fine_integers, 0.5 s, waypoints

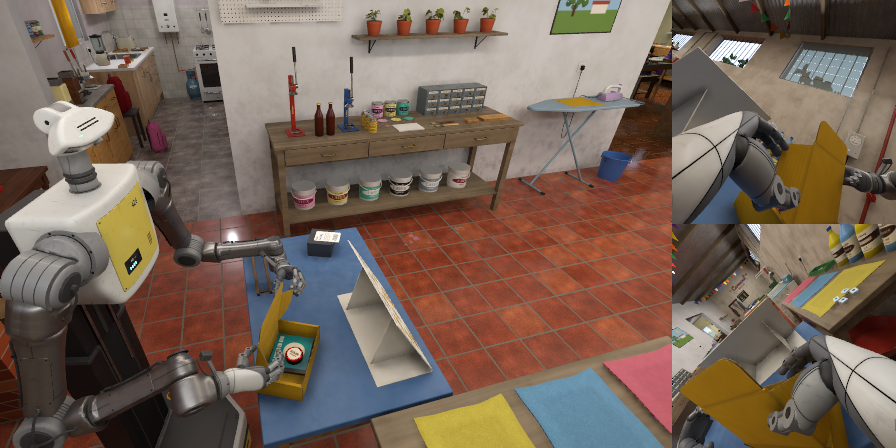R 461 -135 961, 18 94 -29, 96 -24 -17, 56, tips 13 15 134, 25 86 136, 6 87 136, -11 87 131. L 485 137 935, -16 -98 -12, -85 19 -49, 56, tips 13 -15 134, 25 -87 135, 6 -87 135, -11 -87 132. Base. Camera 646 -816 1821, 2 84 -54, 100 -2 0
46146,-13453,96128,-16609,-11363,-10640,5567,1271,1483,13406,2486,8624,13555,647,8716,13554,-1133,8689,13085,48497,13720,93524,8304,-17169,13937,5598,1276,-1511,13406,2519,-8740,13481,625,-8718,13530,-1093,-8735,13162,0,0,0

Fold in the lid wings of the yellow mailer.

46413,-12436,96332,-16605,-11368,-10653,5619,1287,1484,13408,2488,8586,13552,649,8745,13550,-1170,8718,13104,48510,13757,93502,8338,-17146,13875,5518,1261,-1445,13371,2016,-11040,13381,736,-6276,12628,-1094,-8720,13160,-2,5,-2
